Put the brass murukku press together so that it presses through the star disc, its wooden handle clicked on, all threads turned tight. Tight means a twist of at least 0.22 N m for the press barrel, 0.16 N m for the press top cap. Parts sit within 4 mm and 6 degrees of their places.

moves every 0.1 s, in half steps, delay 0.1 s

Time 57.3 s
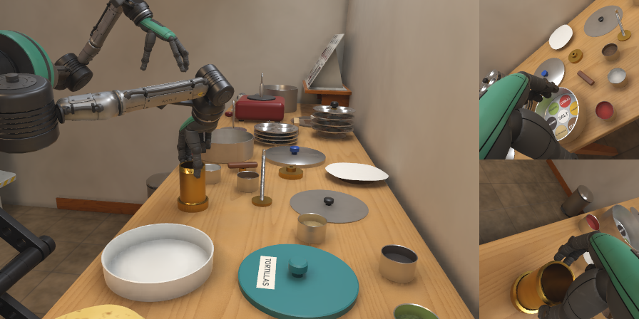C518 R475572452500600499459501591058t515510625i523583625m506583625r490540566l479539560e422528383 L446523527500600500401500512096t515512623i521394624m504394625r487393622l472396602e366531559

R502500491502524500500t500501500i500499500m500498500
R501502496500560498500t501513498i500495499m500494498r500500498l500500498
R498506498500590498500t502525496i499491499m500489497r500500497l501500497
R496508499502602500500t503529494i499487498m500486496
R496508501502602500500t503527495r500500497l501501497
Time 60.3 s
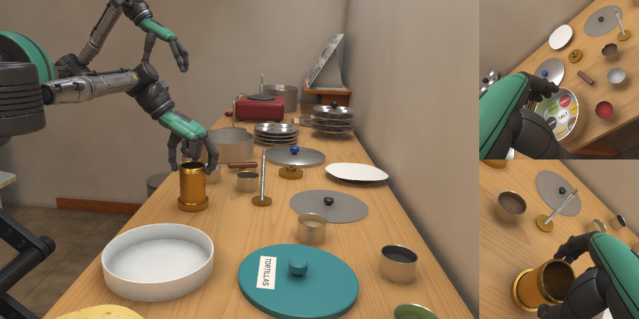C518 R475572453500600499600500490063t517508624i524586626m506587626r490543556l478542551e423521374 L446523527500600500401500512096t515512623i521394624m504394625r487393622l472396602e366531559

R498498498502398502500i500501500m500501500r500497504l501498505e489514431
R499498496502400502500m500498500r500498504l500500503
R501498496502402500500t499500500l500500503
R503502495502404502500
R504500497502404502500r500500502
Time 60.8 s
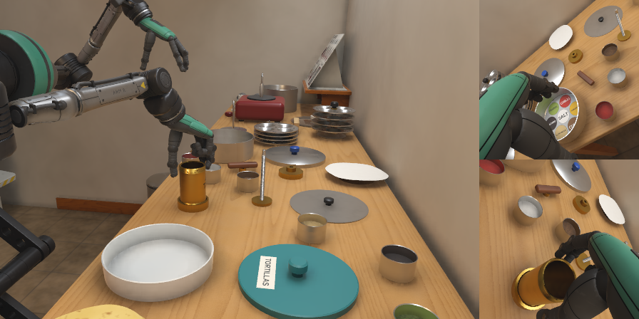C518 R474572452500600499562501578074t515502624i524591626m506591626r490539564l478539558e420526359 L446523527500600500401500512096t515512623i521394624m504394625r487393622l472396602e366531559

R504500497500402502500e505522536
R502500498500400500500r500501501
R502498498502402500500r500501501
R502500498500406500500e507486600
R502500500500430500500
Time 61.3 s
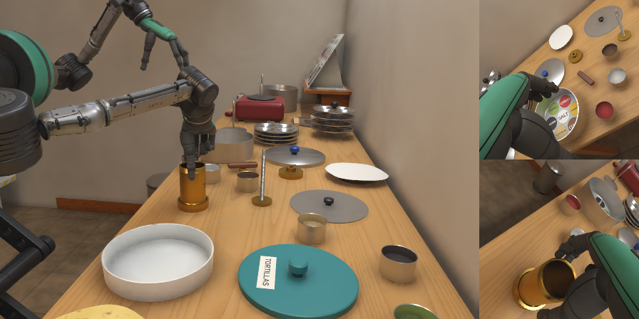C518 R475572451500600500480500598074t515503624i524591626m506591626r490540566l478539559e422531370 L446523527500600500401500512096t515512623i521394624m504394625r487393622l472396602e366531559

R502498500500464500500e497476549
R500500498
hold
hold
hold
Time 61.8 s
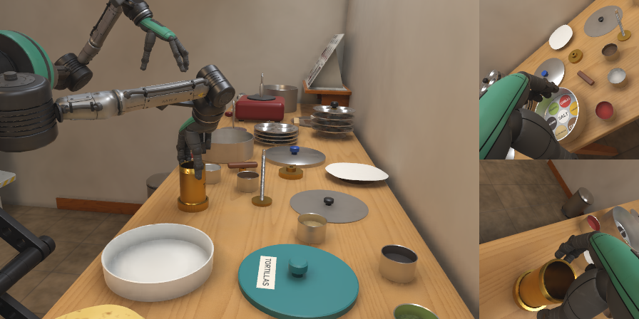C518 R475572451499600500457500590074t515503624i524591626m506591626r490540566l478539559e422527382 L446523527500600500401500512096t515512623i521394624m504394625r487393622l472396602e366531559

hold
hold
R502500500
hold
R500500500
hold
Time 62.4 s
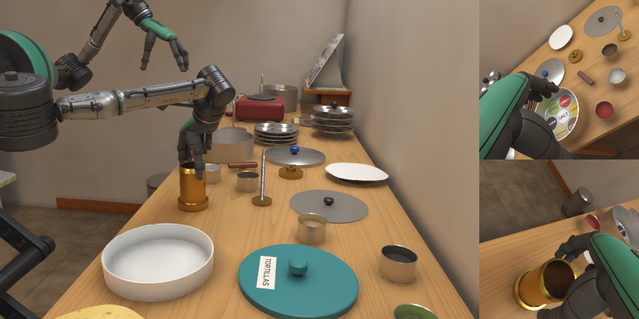C518 R475572451500600499457500590074t515503624i524591626m506591626r490540566l478539559e422527383 L446523527500600500401500512096t515512623i521394624m504394625r487393622l472396602e366531559

Rt500503500i500498500m500497500
R498500500500502498500t500509500i500492500m500492500
R498500502502504498500t500512500i500489500m500488500
R498500502502506500500t500511500i500489500m500488500
R498500500500514500500t500511500i499502500m500502500
R498500498500546500500t500504500i499499500m500498499
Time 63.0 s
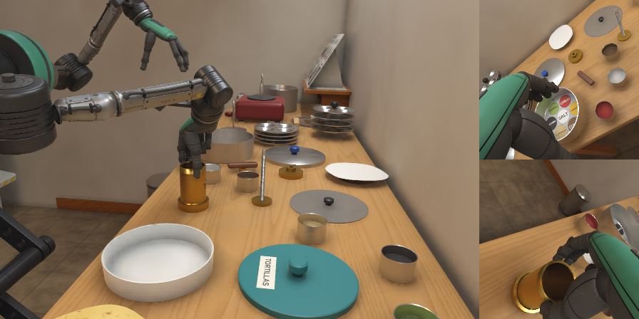C518 R475572452500600500461500592055t515512625i524581626m506582626r490540566l478539559e422528381 L446523527500600500401500512096t515512623i521394624m504394625r487393622l472396602e366531559

R498504500500580500500t502515498i499493499m500492498r500500497l501500499
R496506501502598500500t503523495i499485498m500483496l501500497
R496508501502602500500t503526494i499484498m500483496r500500497
R496508501502602500500t503527494i499483498m499482496r500500497l501500497
R498508500500600500500r500500497
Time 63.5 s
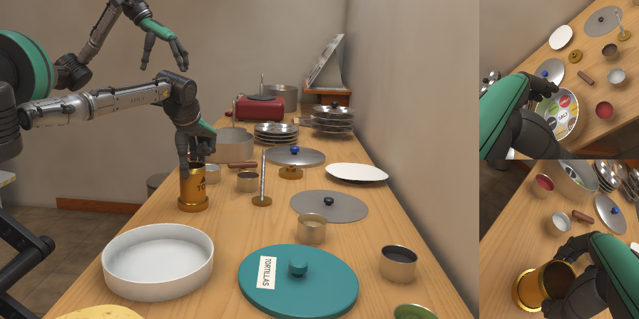C518 R474572452501600499525500597052t514515624i524582625m507583625r490540563l479539557e421526361 L446523527500600500401500512096t515512623i521394624m504394625r487393622l472396602e366531559

R498510500500600500500i498484498r500500497l500500498
R498510500500602500500t504527494r500500497l500500498
R500508500500604500500
R500508500500604500500r500501498l500501498
R502508500498602500500
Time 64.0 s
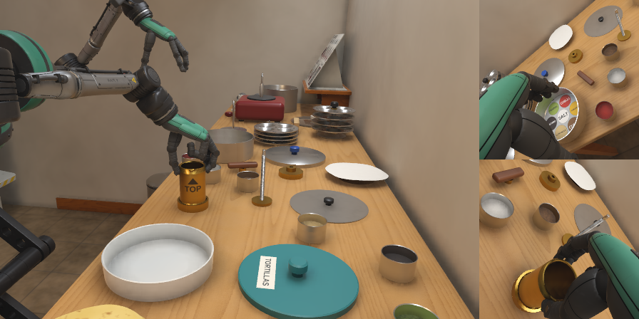C518 R474572453500600501592500539052t515515624i524582625m506583625r491540559l479539553e421516363 L446523527500600500401500512096t515512623i521394624m504394625r487393622l472396602e366531559

R502508500498602500500
R502508500498604500500r499501498l500501499
R502508500498596500500
R500508500498562500500
Rt501529494m500484497r500502499l500501499
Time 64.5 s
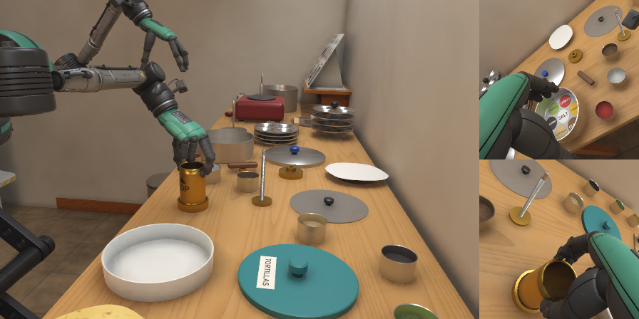C518 R475572453500600501588500452052t516514624i524581625m506582625r490541556l478541551e422517384 L446523527500600500401500512096t515512623i521394624m504394625r487393622l472396602e366531559

R498508498498506500500
hold
hold
R498502500496498503500t501522496i499489499m500488498
R498498500496496503500t500507500i500496500m500496500
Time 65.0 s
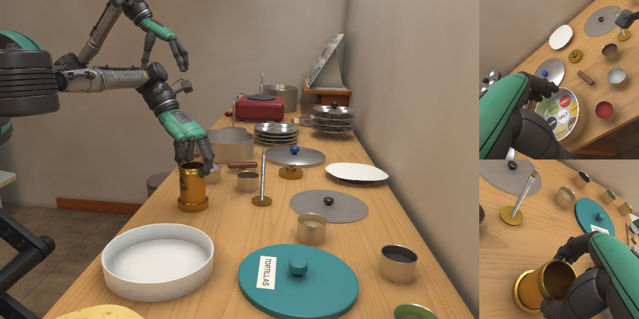C518 R475572453501600501582500443052t515514624i524581625m506582625r490543556l478542550e422518388 L446523527500600500401500512096t515512623i521394624m504394625r487393622l472396602e366531559

R498496502496494503500t500499500i500501500m500501500
R498496502496486503500t500499500i500501500e500506492
R498496500498454500500t500499500i500502500m500501500
R498498498500420500500t500498500i500502500m500502500
R495498497500402502500t500493500i500505500m500505500r500499501l500499501
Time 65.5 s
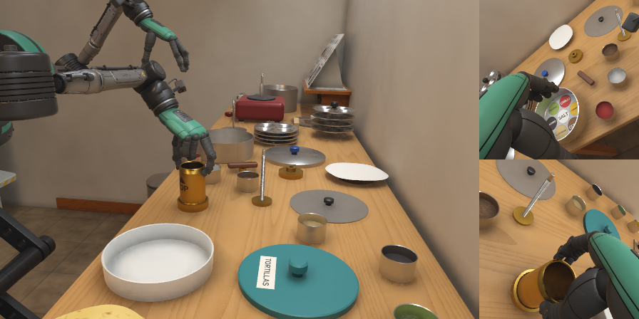C518 R475572453499600499593500464057t516512624i524584625m506585626r490543556l478542550e422519385 L446523527500600500401500512096t515512623i521394624m504394625r487393622l472396602e366531559

R495500497500398502500t500490500i500508500m500509500r500499502l501497503e496502407
R498498498502398502500i500505500m500506500r500498506l500499504
R500498498502400502500t499496500m500501500r500499504l501498504
R500500498502402502500t499499500r500499506l501499505
R501500496502402502500r500499505
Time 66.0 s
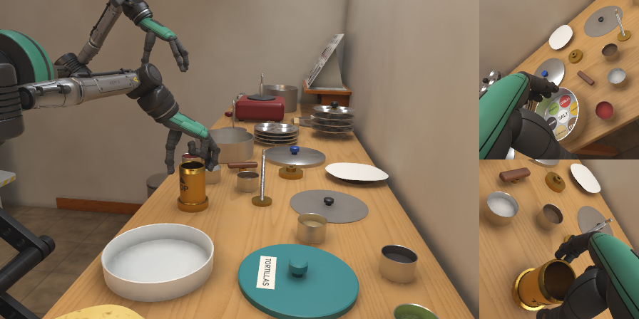C518 R474572453499600498590502544074t515502624i524591625m506592626r490541561l478540555e421521363 L446523527500600500401500512096t515512623i521394624m504394625r487393622l472396602e366530559

R504498497502402502500t500501500l500501503
R504498497502404502500r500500502l500500502
R502500498502402502500e507524535
R502500498500400502500
R502498500500402502500
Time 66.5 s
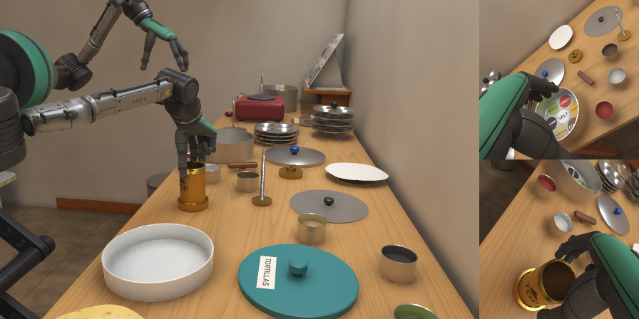C518 R474572452499600498515502599073t515503624i524591625m506591626r490540566l479539559e421529362 L446523527500600500401500512096t515512623i521394624m504394625r487393622l472396602e366531559

R502500500500406502500e506486605
R502500500502430500500e503470589
R502498500502466500500
R500498498500490500500
hold
